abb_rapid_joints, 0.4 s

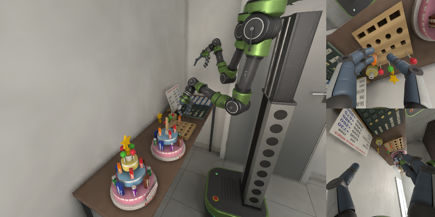R joints 57 16 130 -132 107 19, 410 -439 1262, 31 53 -79, -87 50 0, 100, tips 0 -59 146, 12 58 147, -12 58 147. L joints -37 1 103 -40 -94 -99, 455 28 979, 8 -6 -100, 66 75 1, 27, tips 0 22 145, 12 -22 146, -12 -22 147. Torso joints 785. Base. Camera 230 1056 1514, 32 -85 -42, -94 -34 -5
T_ROB_R: MoveAbsJ [56.7,15.6,130.4,-131.9,107.4,19.1], vmax, fine, tool0;
T_ROB_R: g_MoveTo 99.7;
T_ROB_R: Set_thumb [0.0,-58.9,145.7];
T_ROB_R: Set_index [11.5,57.9,146.7];
T_ROB_R: Set_middle [-11.5,57.9,146.7];
T_ROB_L: MoveAbsJ [-36.8,1.1,103.3,-39.9,-93.7,-99.4], vmax, fine, tool0;
T_ROB_L: g_MoveTo 27.4;
T_ROB_L: Set_thumb [0.0,22.5,145.0];
T_ROB_L: Set_index [11.5,-22.0,146.4];
T_ROB_L: Set_middle [-11.5,-22.1,146.9];
Set_torso [785.5];
Set_base [0.0,0.0,0.0];

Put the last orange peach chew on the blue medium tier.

T_ROB_R: MoveAbsJ [56.8,15.5,130.6,-131.8,107.4,19.1], vmax, fine, tool0;
T_ROB_R: g_MoveTo 100.1;
T_ROB_R: Set_thumb [0.0,-59.5,145.7];
T_ROB_R: Set_index [11.5,57.5,147.0];
T_ROB_R: Set_middle [-11.5,57.6,147.0];
T_ROB_L: MoveAbsJ [-38.7,12.7,84.6,-38.0,-83.9,-102.3], vmax, fine, tool0;
T_ROB_L: g_MoveTo 27.5;
T_ROB_L: Set_thumb [0.0,22.9,144.9];
T_ROB_L: Set_index [11.5,-22.1,146.4];
T_ROB_L: Set_middle [-11.5,-22.2,146.8];
Set_base [0.0,0.1,0.0];
